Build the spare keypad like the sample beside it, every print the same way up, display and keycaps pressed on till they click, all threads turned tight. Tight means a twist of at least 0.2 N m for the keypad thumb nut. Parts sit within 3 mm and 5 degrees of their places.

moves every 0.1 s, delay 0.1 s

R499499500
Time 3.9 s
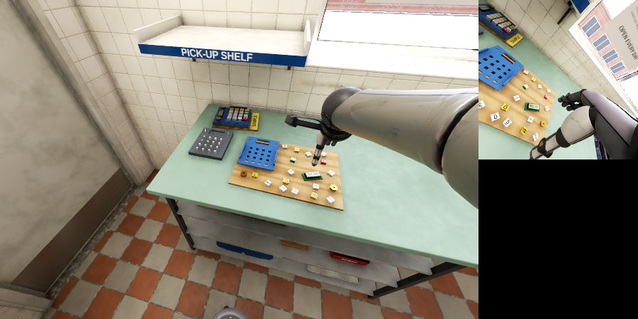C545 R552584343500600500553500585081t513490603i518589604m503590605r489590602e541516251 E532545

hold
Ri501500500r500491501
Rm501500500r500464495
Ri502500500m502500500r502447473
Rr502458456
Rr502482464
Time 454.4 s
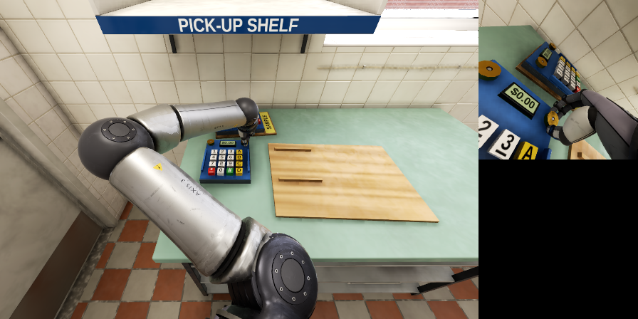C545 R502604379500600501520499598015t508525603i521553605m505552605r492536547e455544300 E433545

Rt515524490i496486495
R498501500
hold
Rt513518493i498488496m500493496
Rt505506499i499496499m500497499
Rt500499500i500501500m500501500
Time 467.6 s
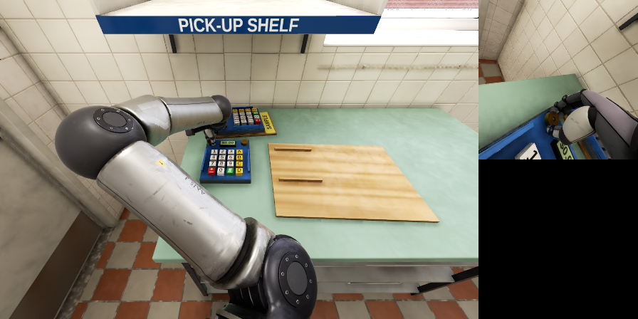C545 R472604379500600500464500593015t508525604i520553605m504553604r492537547e457536294 E433545

R500501499500511500500
R500501499500511500500e491509494
R500501499500511500500t513524491i497485495
R500501499500511500500
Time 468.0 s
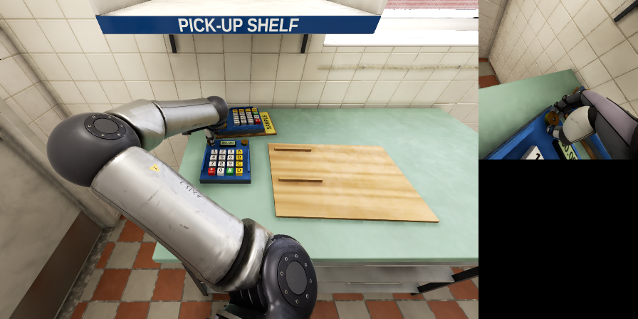C545 R472604379500600500474500597015t508525603i520553605m504553604r492537547e455537292 E433545

R500501499500510500500
R500502499500508499500
Rt514525490i497485494
hold
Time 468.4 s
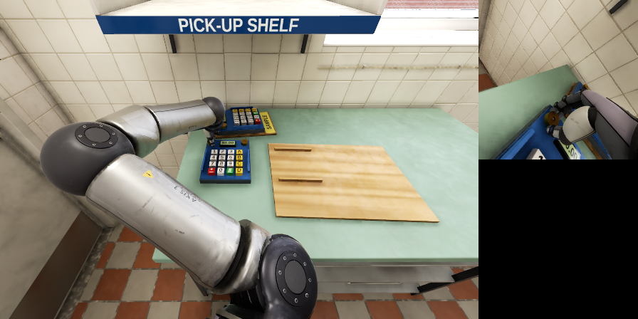C545 R472604379500600501483499599015t508525604i520553606m504553604r492537547e453539291 E433545

hold
Rt515525490
hold
Rt512519493i498488496m500493497
Rt504507499i499496499m500498499
Rt500499500i500501500m500501500
R499501499t500498500i500502500m500502500
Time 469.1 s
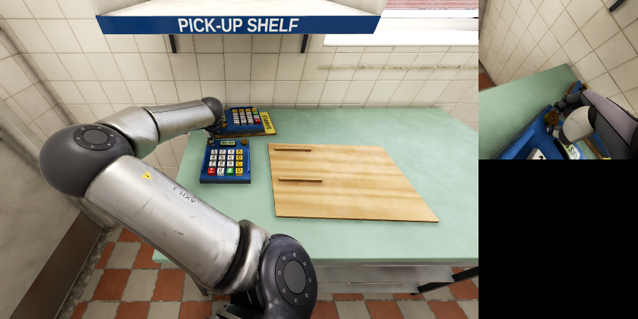C545 R472604379500600501485499599017t508524604i520554606m504553604r492537547e452540290 E433545

Rt501497500i500503500m500503500
Rt501496500i499504500m500504500
Rt503493501i499508500m501508501r500499504
Rt504494501m501506501r500497505
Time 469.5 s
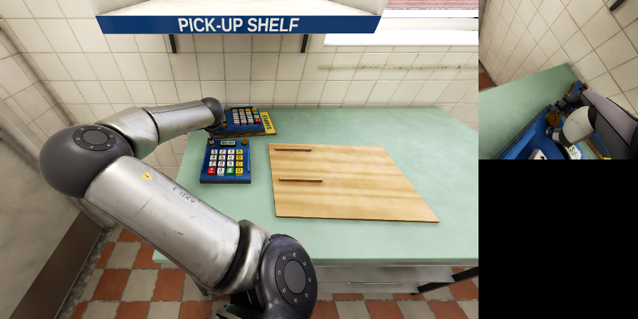C545 R472605379500600500485500599024t508520604i520558606m504557604r492536547e452540290 E433545

Rt503497500i500506499r500498506
Rt502499500r500499505
Rt501500500i501500500
Ri501498500r500500502
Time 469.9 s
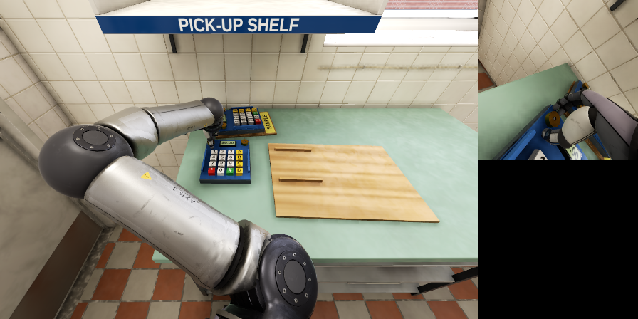C545 R472605379500600500485500599034t511516604i519565605m505562605r492534553e452540290 E433545

hold
Ri500498500r500500501
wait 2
R500497499t501505500i500496500m500495500
R500495499i500496500
Ri500496500m500495500
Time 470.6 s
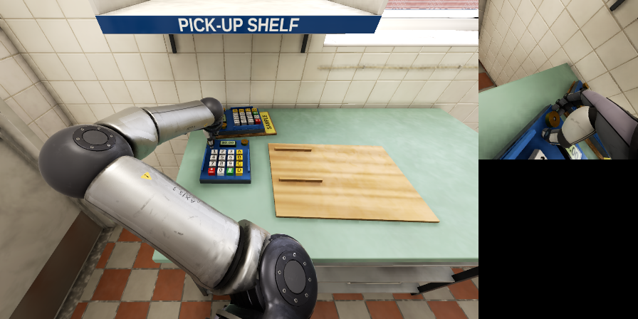C545 R472605379500600500485500599029t512518604i520560605m505560605r492534555e452540290 E433545

R500496499t500504500i500496500m500495500
Rt500504500i500496500m500495500
Rt500501500i500496500m500495500
Rt500499500i500496500m500500499
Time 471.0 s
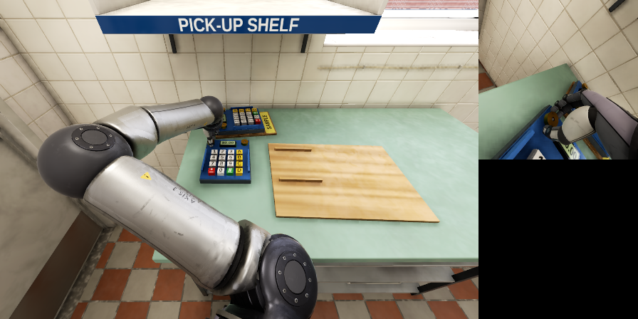C545 R472604379500600500485500599021t513521605i520556605m505555606r492534555e453540290 E433545

Rt500506499i499498500m500497499
R501499499500503500500t501517495i499495498m500492496r500500498
R500500499500506500500t502525491i498490496m500488495
R500500499500509500500t502519494i499492497m500490496r500500497
R500500499500510500500
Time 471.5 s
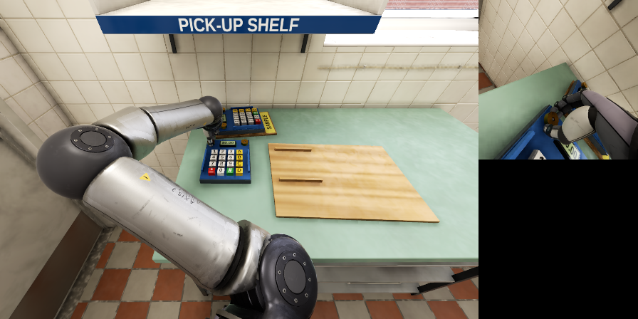C545 R472604379500600500488500599018t513523604i520554605m505554605r492534554e452540290 E433545

R501500499500510500500r500500498
R501500499500510500500t502520494i498492498m499489496r500500498
R501501499500510500500t503522492i498491497m499488495r500500498
R501501499500510500500t504525490i498489496m499486494r500500498
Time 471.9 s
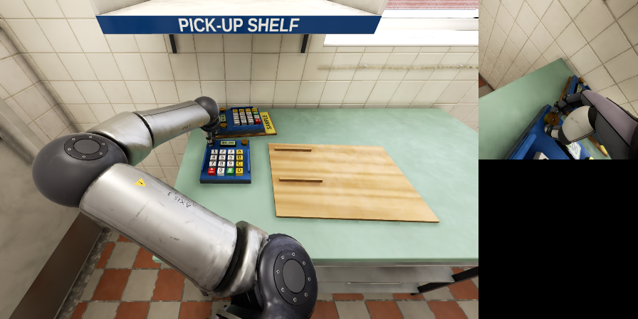C545 R472604379500600500499500600018t511523604i520554605m505554605r492534551e451542288 E433545

R501501499500510500500t505526490r500500498
R501501499500510500500r500501498
R501501499500510500500r500501498
R501501499500511500500
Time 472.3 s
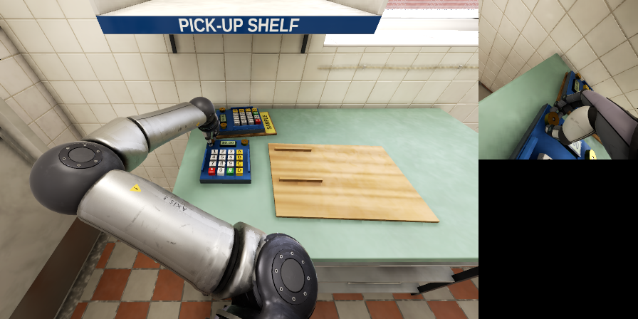C545 R472604379500600500509500600016t510524604i521553605m504553605r492535549e449544287 E433545

R501501499500511500500
R501501499500511500500t508525490i497489496r500501499
R501501499500510500500
R501501499500510500500
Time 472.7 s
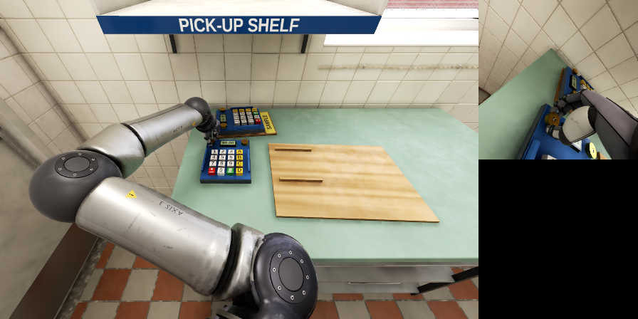C545 R472604379500600500520500598016t509525604i521553605m504553605r492536547e448547286 E433545

R502501499500511500500
R502501499500511500500t511525490
R502501499500511500500e494515499
R500501499500511500500
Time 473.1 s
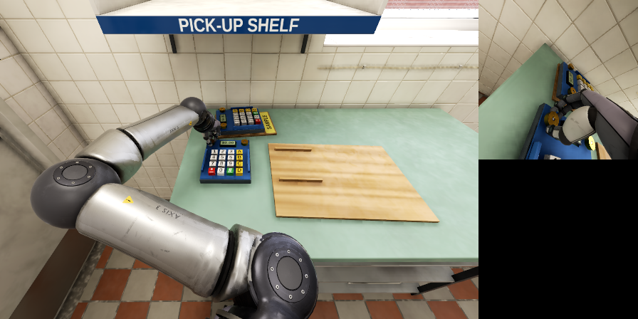C545 R472604379500600500530500595015t509525604i520554605m505552605r492536547e446550286 E433545

R499501499500510500500i498487496m500489495
R499501499500510500500
R499501499500510500500
R499501499500511500500t512525490
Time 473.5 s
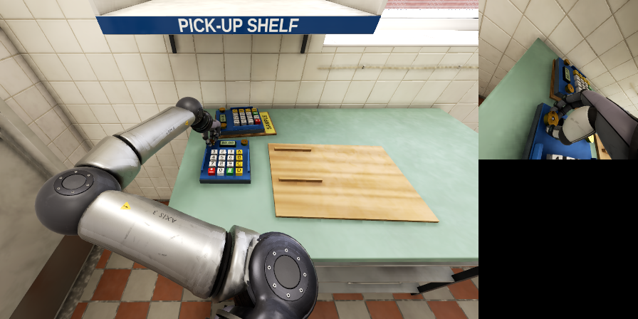C545 R472604379500600500541499591015t509525604i521553605m505552605r492536547e444555285 E433545

R499501499500511500500
R499501499500510500500
R499501499500508500500
Rt514525489i496487495
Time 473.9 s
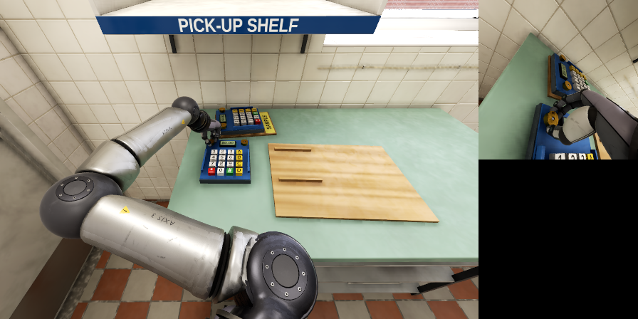C545 R472604379500600501550499587015t508525603i521553605m505552605r492536547e443557285 E433545

hold
hold
Rt516525489
hold
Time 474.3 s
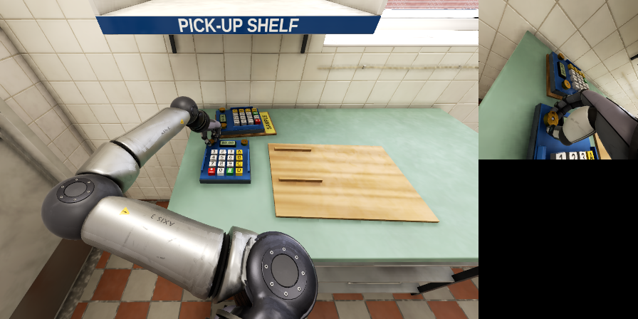C545 R473604379500600501552499585015t508525603i520553605m505552605r492536547e443558285 E433545

Rt513519493i498490496m499491496
Rt504507499i499496499m500497499
Rt500499500i500501500m500501500
Rt500498500i500502500m500502500
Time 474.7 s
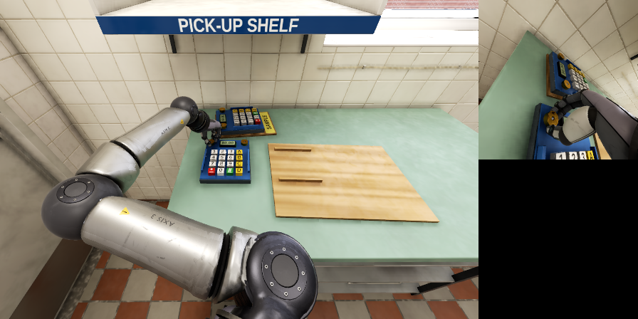C545 R472604379500600501552499585016t508524604i519554605m505552605r492536547e443558285 E433545

Rt501497500i500503500m500503500
Rt501496500i500504500m500504500
Rt503493500i500507500m500509500r500499504
R500499499t503495501i500504500m500507500r500498505
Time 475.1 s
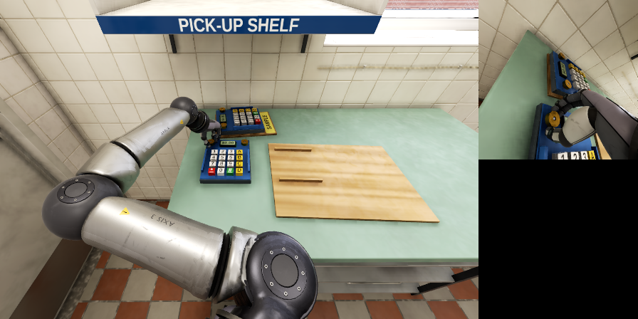C545 R472605379500600500552499585024t508520604i520558605m505557605r492536547e443558285 E433545

Rt503497501m500504500r500498506
Rt502499501r500499505
Rt502500500
hold
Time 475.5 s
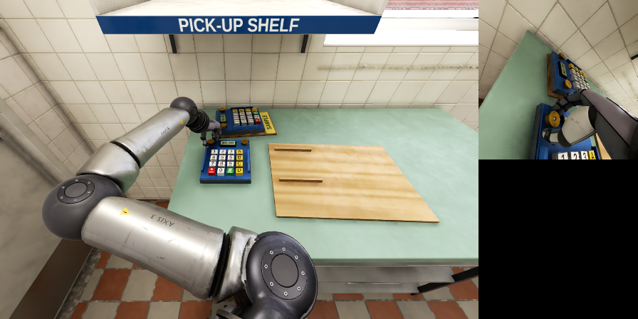C545 R472605379500600500552499585033t512516604i520562605m505562605r492534555e443558285 E433545

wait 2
R500490499t500492500i500509500m500508500
R500482499500498501500
R501478500499490503500t500493500e507479502
R502479500497480505500e513467505
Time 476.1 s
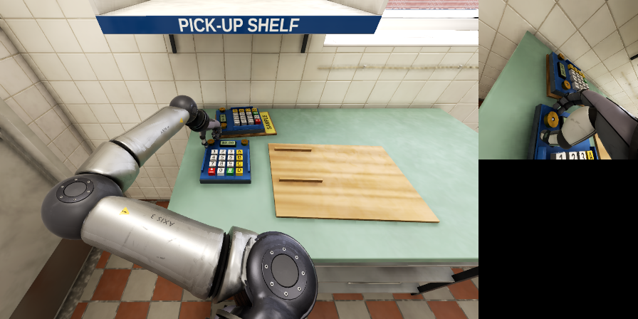C545 R472602379500600500552500586046t512510604i520569605m505569605r492534555e444556285 E433545

R504480500495470506500e521456510
R506480501493463507500e529448515
R508480502492459507500e537447521
R510481502491457507500e544450527
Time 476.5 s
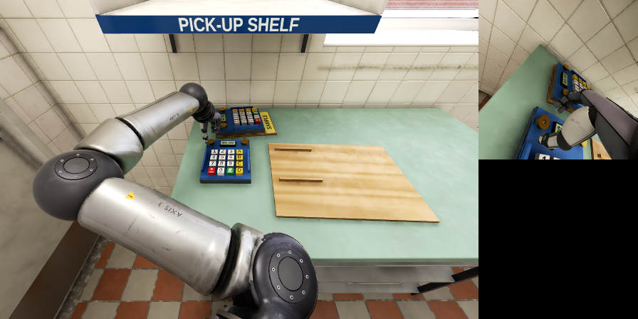C545 R473597379495600495529506596049t512508604i520570605m505570605r492534555e449546288 E433545

R512482503491456507500e547458532
R513484504490455506500
R515486505490455504500
R516488505489456503500
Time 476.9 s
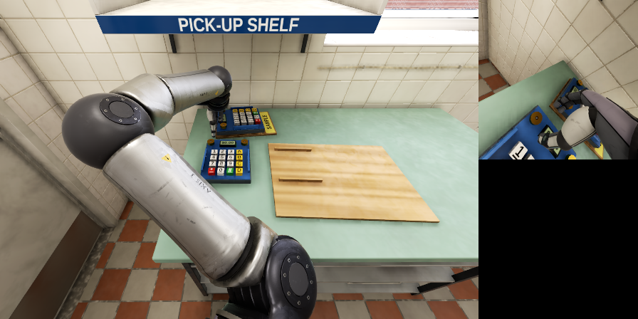C545 R477591380494598480477518596050t512508604i520570605m505570605r492534555e466530300 E433545

R517490505489456501500
R518492504489458500500e541503538
R516494504490461499500e534510535
R515496503491467498500
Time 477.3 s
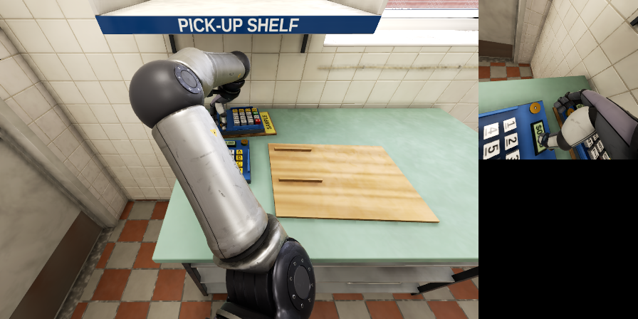C545 R481588382504595469441527576050t512508604i520570605m505570605r492534555e476528308 E433545

R515496503494477498500
R516496503497486499500
R513497502
hold
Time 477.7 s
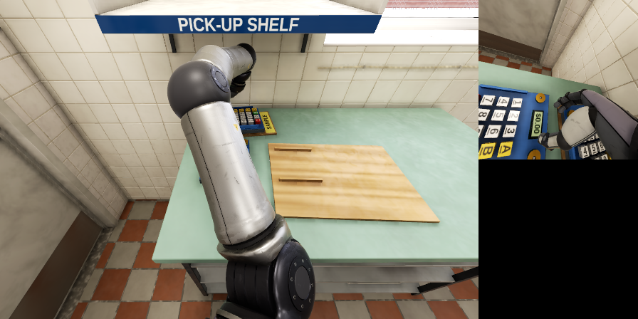C545 R486587383515592465422533553050t512508604i520570605m505570605r492534555e484531316 E433545

hold
R501499499
hold
hold
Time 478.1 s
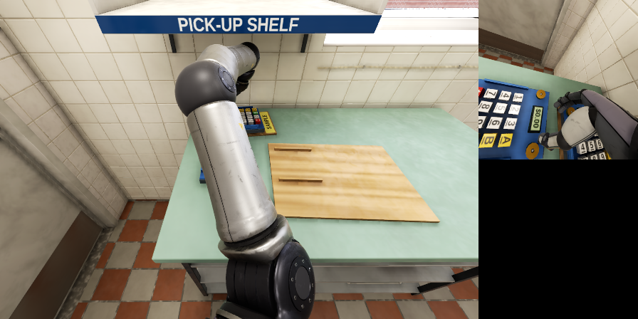C545 R488587383516592465421533551050t512508604i520570605m505570605r492534555e485531317 E433545

hold
hold
hold
hold
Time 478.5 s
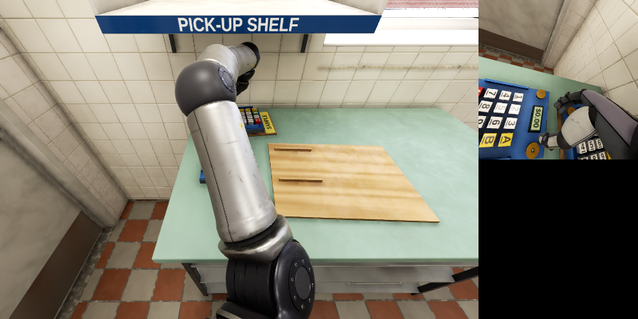C545 R488587383516592465421533551050t512508604i520570605m505570605r492534555e485531317 E433545

hold
hold
hold
hold
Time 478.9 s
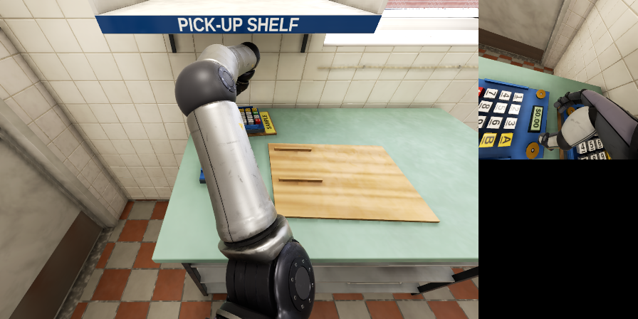C545 R488587383516592465421533551050t512508604i520570605m505570605r492534555e485531317 E433545

done
